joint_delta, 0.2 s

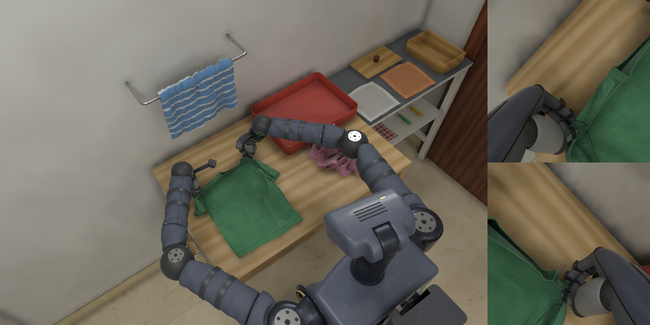R joints 92 13 -94 54 84 -66 31, 695 -62 846, -24 0 -97, 95 21 -23, 0, tips 14 44 122, 22 57 125, 4 57 125, -13 55 121, -28 57 109. L joints 94 30 -98 64 90 -65 23, 677 185 846, -28 0 -96, -94 21 27, 0, tips 17 -44 122, 22 -58 126, 4 -54 125, -13 -54 122, -28 -55 109. Torso joints 563. Base. Camera -118 374 2099, 52 -26 -81, -54 -84 -8

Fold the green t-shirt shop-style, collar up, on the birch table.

R499500500498500501497507t501490503i499500500m500500500r500503500l500503500 L500501499501499501500508t497511503i498501499m500497501r500497500l500495500 B500500500
